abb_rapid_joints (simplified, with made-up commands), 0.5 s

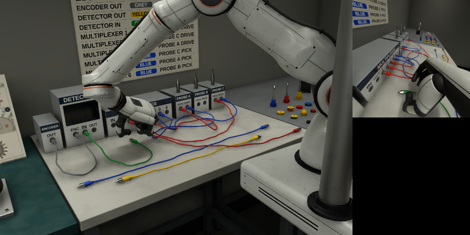R joints -43 46 84 -70 87 141, 634 285 41, 42 -4 -91, -4 -100 2, 21, tips 24 37 155, 24 96 156, 9 63 103, -14 58 90, -31 57 81. Torso joints 542. Base. Camera -387 652 482, 83 -43 -34, -47 -88 -4
MoveAbsJ [-43.3,46.1,83.6,-69.7,86.6,141.2], v10, fine, tool0;
g_MoveTo 21.0;
Set_thumb [24.0,36.8,154.8];
Set_index [23.9,95.7,156.4];
Set_middle [8.7,62.6,103.5];
Set_ring [-14.0,58.5,90.1];
Set_little [-31.1,56.5,80.9];
Set_torso [542.1];
Set_base [0.0,0.0,0.0];

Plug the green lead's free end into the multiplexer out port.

MoveAbsJ [-43.5,45.4,84.7,-67.9,85.9,141.7], v20, fine, tool0;
Set_thumb [23.9,37.0,155.0];
Set_index [23.9,94.9,156.4];
Set_middle [8.8,62.2,105.7];
Set_ring [-14.0,57.4,93.6];
Set_little [-30.5,55.9,84.4];
